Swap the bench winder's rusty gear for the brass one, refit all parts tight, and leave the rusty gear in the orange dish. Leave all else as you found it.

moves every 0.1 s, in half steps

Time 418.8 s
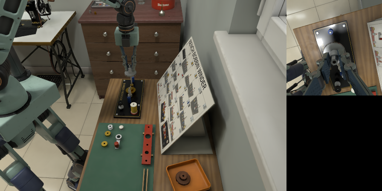C542 R479645461500600500600500493019e419530417

hold
hold
R500506500
R500516500
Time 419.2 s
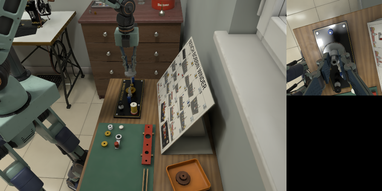C542 R479646461500600500600500493019e419530416

R500524500
R500528500
R500534500e518512500
R500540500
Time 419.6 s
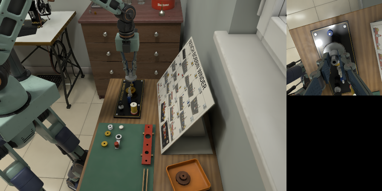C542 R479653461500600500600500493019e422532417

R500542500
R500540500
R500532500
R500522500
